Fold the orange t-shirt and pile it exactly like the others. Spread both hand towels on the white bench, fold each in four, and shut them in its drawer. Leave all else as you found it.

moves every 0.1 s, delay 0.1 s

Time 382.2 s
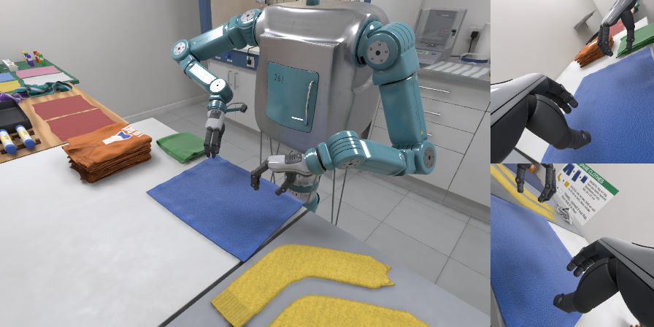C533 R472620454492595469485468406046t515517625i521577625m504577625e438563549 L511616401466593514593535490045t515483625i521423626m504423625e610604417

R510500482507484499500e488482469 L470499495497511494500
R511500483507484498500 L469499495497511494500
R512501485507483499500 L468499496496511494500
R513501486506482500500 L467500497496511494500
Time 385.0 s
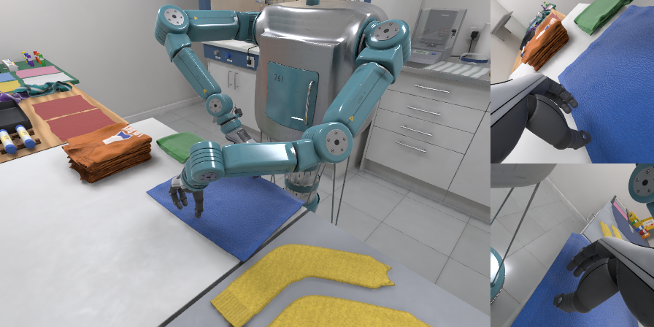C533 R500629441500600500575500434046t515517625i521577625m504577625e441531489 L460629395500600500575500434045t515483625i521423626m504423625e544581397

R500513500 L500513500
R500511500 L500511500
R500508500 L500508500
R500504500
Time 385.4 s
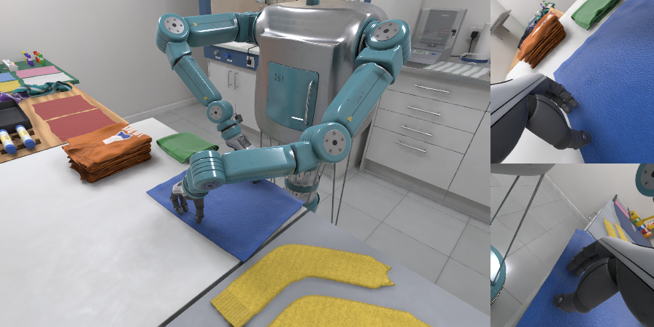C533 R500634441500600500575500434046t515517625i521577625m504577625e441536489 L460634395500600500575500434045t515483625i521423626m504423625e543582398

L500502500
Rm501500500
Li500499499
R500501500 Lm500499500
Rt500506500i500495500m500495500 Lt500494500i500505500m500505500
Li500504500
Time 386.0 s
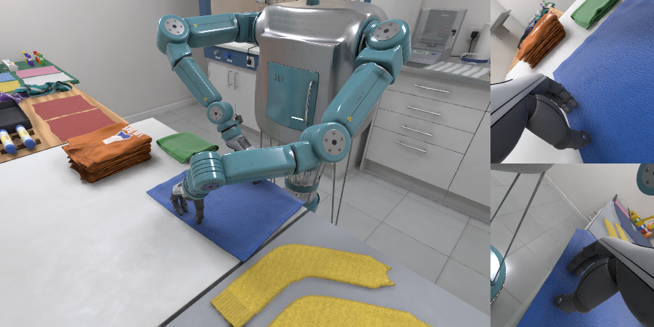C533 R500634441500600500575500434045t515516625i521577625m504577625e441537489 L460634395500600500575500434045t515483625i521423625m504424625e543582398

Ri500495500m500495500 Li500504500
Rt500505500i500495500m500495500 Lt500494500i500505500m500505500
Rt500505500i500495500m500495500 Lm500505500
Rt500505500i500495500m500495500 Lt500494499i500504500m500505500
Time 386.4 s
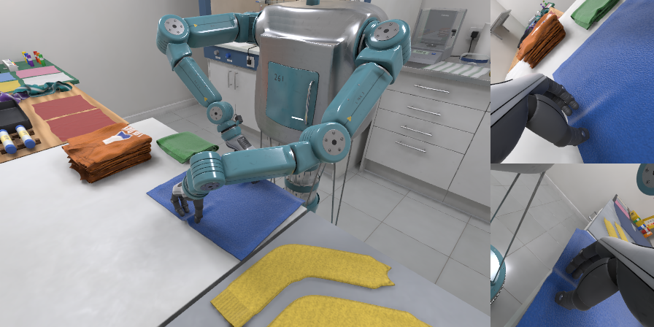C533 R500634441500600500575500434034t515522625i521571625m504571625e441537489 L460634395500600500575500434033t515477625i521429625m504430625e543582398

Rt500506500i500495500m500495500 Lt500494499i500505500m500505500
Rt500506500i500495500m500495500 Lt500495500i500505500m500505500
Rt500506500i500495500m500495500 Lt500496500i500505500m500505500
Rt500506500i500494500m500495500 Lt500496500i500505500m500505500
